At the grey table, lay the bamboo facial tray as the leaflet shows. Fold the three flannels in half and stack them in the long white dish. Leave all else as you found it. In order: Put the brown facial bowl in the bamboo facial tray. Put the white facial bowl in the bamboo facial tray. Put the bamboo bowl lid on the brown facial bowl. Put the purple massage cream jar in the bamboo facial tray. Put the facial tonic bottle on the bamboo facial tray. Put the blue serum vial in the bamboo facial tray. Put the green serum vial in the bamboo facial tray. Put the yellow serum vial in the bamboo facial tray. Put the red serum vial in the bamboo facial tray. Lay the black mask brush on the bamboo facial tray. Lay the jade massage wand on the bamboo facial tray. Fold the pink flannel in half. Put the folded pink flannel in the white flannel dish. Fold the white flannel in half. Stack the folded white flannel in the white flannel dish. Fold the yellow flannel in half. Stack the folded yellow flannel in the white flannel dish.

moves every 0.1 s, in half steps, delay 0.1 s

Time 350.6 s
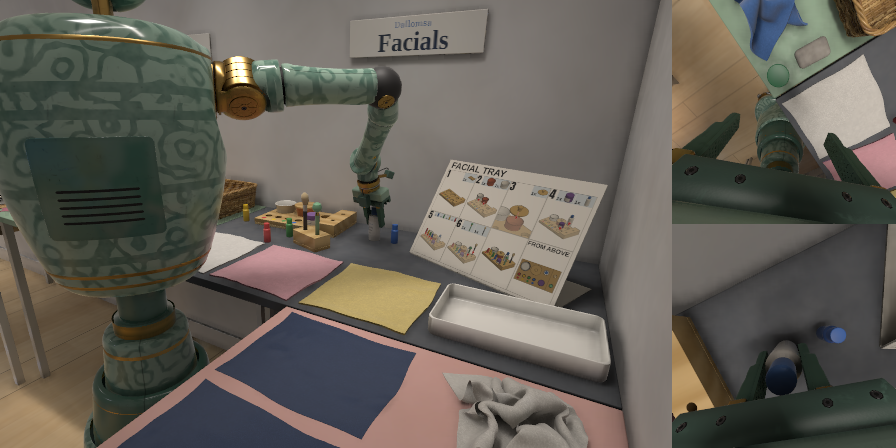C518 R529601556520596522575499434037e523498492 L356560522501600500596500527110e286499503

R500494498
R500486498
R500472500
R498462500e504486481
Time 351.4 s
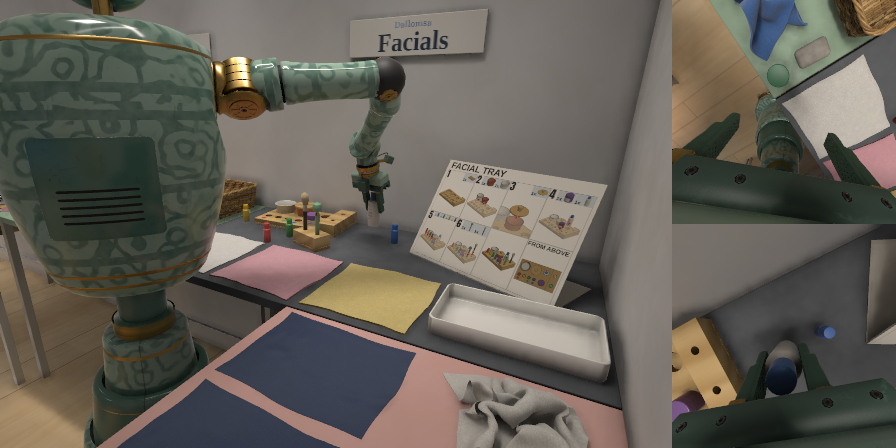C518 R527587558519596522575500433037e524493486 L356560522501600500596500527110e286499503

R468460534500508500500
R463472541500510500500
R461480545500510500500
R459486545500510500500
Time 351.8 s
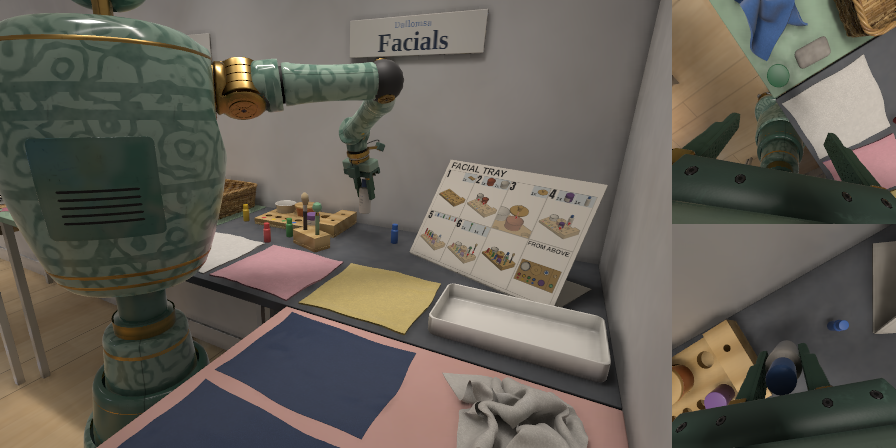C518 R520580565521596520570500429037e524494489 L356560522500600500596500527110e286499503

R457490545502510500500
R455492546502510500500
R457494545500508500500
R457496545500508500500
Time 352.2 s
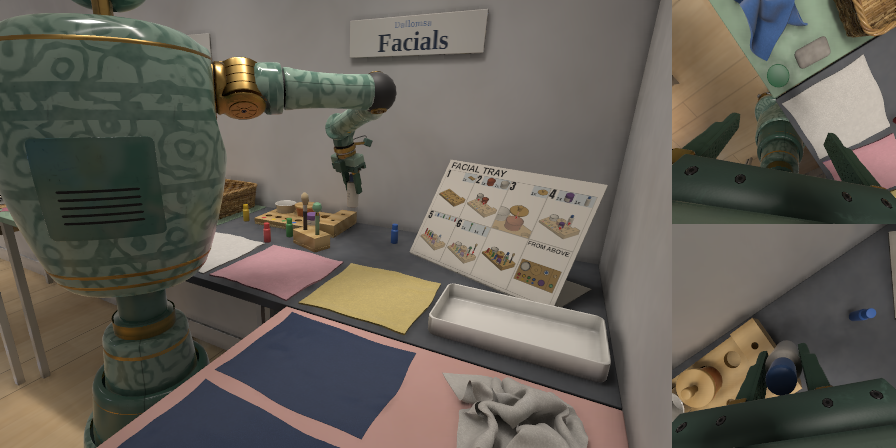C518 R510578576522596518564500423037e520502501 L356560522500600500596500527110e286499503

R457498545502510500500
R457500545502510500500
R457502545502508500500
R457506543500508498500e467522548
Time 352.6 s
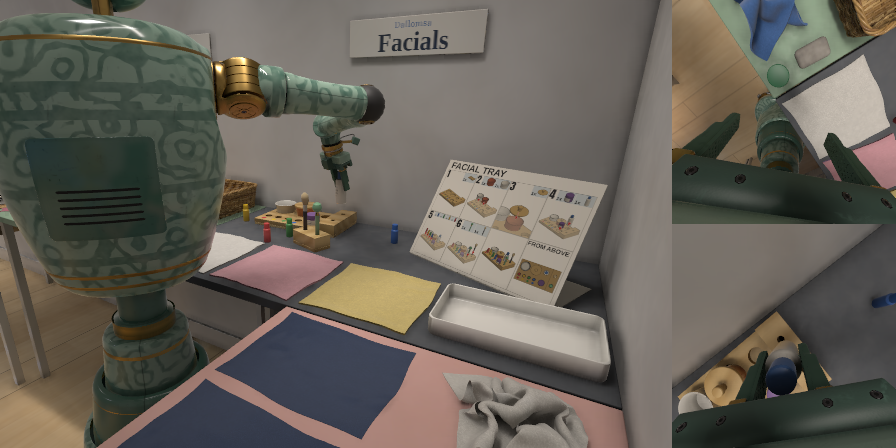C518 R500579587523596517558501419037e515509511 L356560522500600500596500527110e286499503

R459512543500510500500e464520551
R459518543502510500500
R466532534502508500500
R475542525502506500500
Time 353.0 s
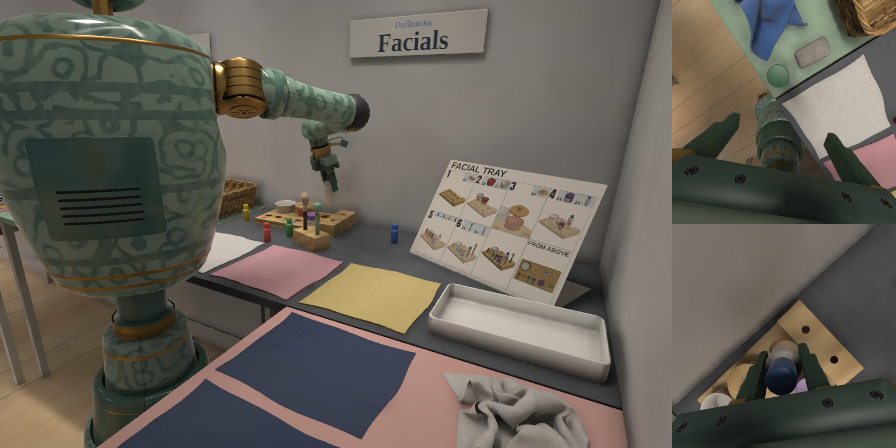C518 R491583596525596515552500415037e506514522 L356560522501600500596500527110e286499503

R487542512
R496536502
R500526500500500500500
R500516498
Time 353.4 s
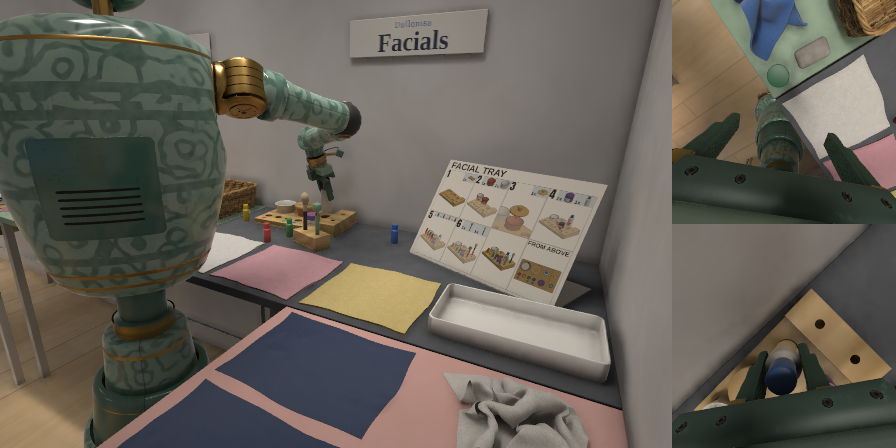C518 R489592598525596515551501414037e502518524 L356560522501600500596500527110e286499503

hold
hold
hold
R500500500
R500504500
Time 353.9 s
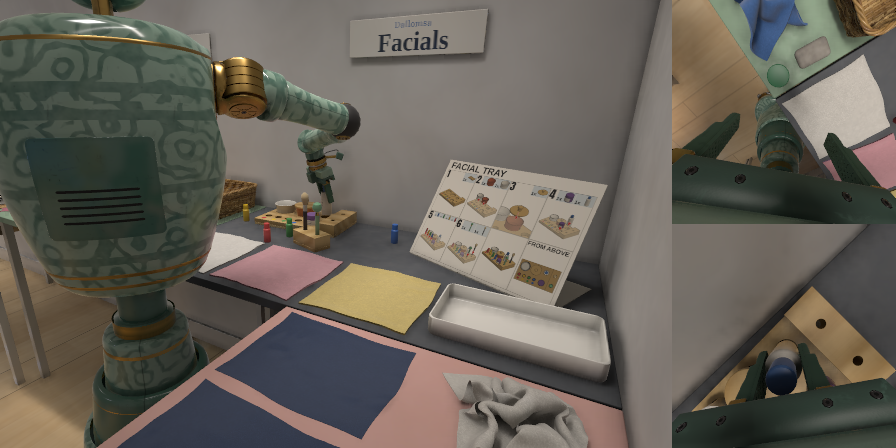C518 R489593598525596515551501414037e502519524 L356560522501600500596500527110e286499503

R500506498
R502506498
R502504498
R500504498
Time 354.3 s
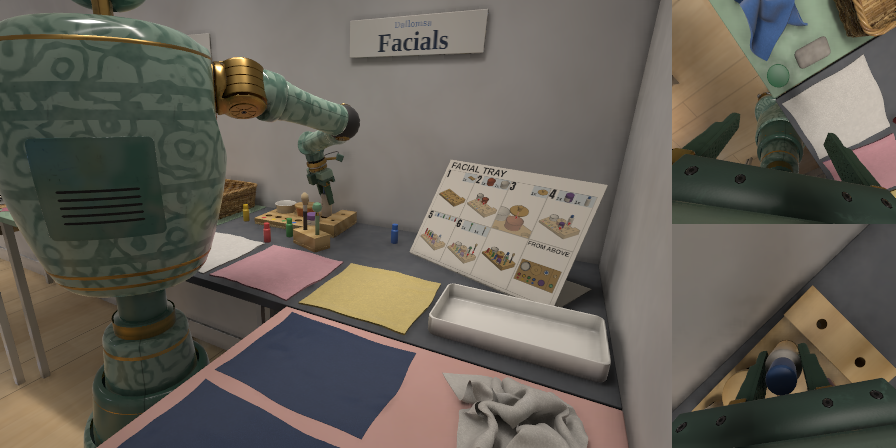C518 R490594598525596515551501414037e502519524 L356560522501600499596500527110e286499503

R500506500
R500506500
R498504498
R500504498
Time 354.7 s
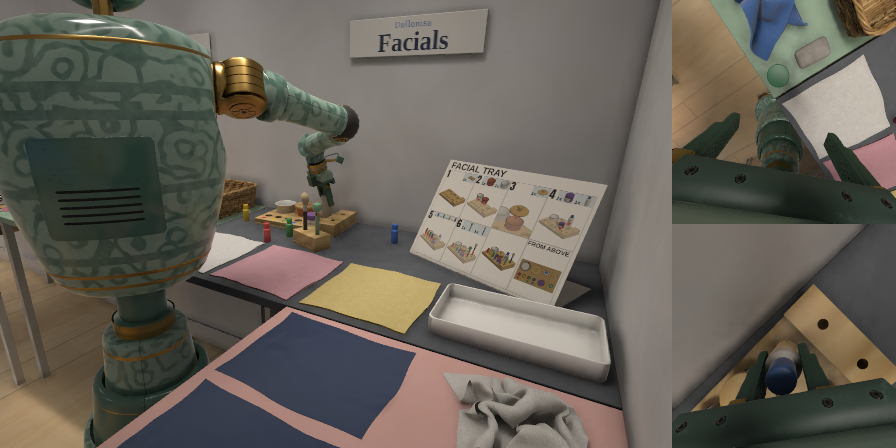C518 R489596598525596515551501414037e502520525 L356560522501600499596500527110e286499503

R500506500
R500506500
R498506498
R500504498
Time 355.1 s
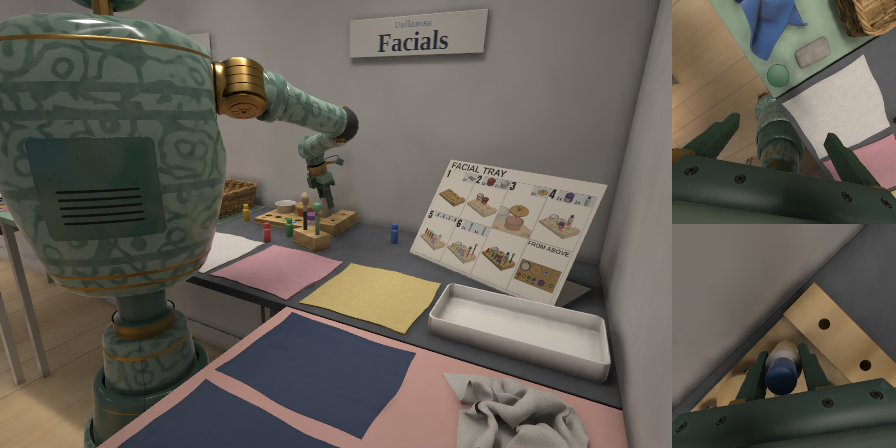C518 R489598598525596515551501414037e501521525 L356560522501600499596500527110e286499503

R500502500
R500502500
R500502498
hold
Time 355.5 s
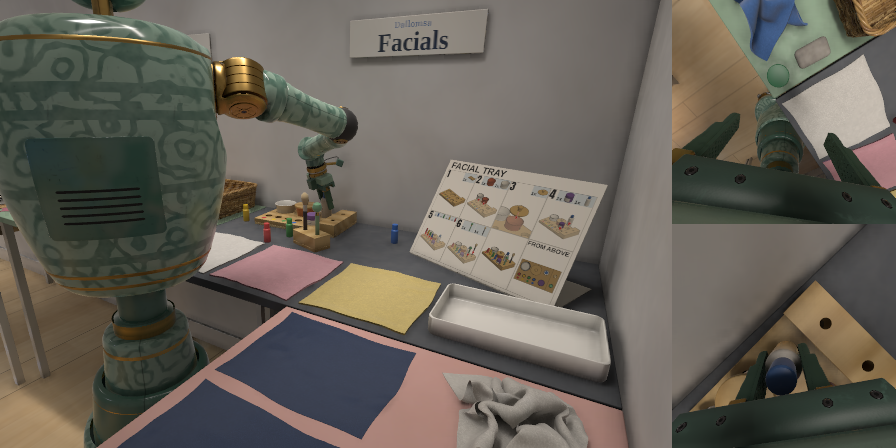C518 R489599598525596515551501414037e501521525 L356560522501600500596500527110e286499503

R500498498
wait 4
R500498500
R500498500500500500510
R500498500500500500509
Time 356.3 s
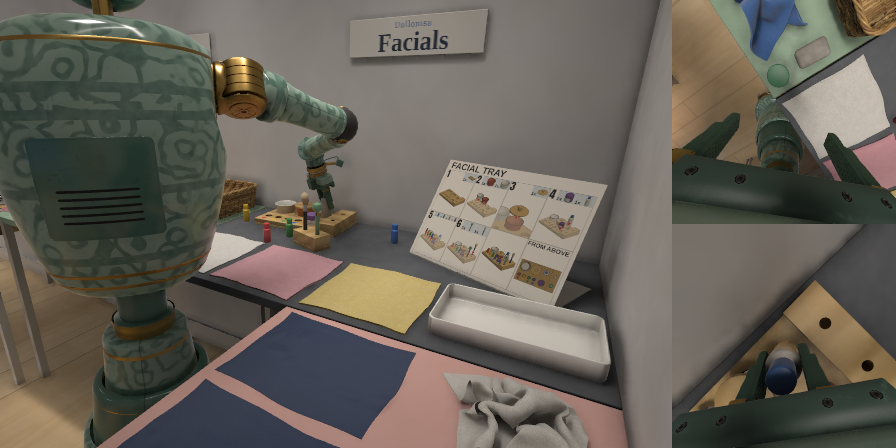C518 R489599598525596515551500414042e501521525 L356560522501600500596500527110e286499503

hold
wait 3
R500492498
R500482498
R500468498
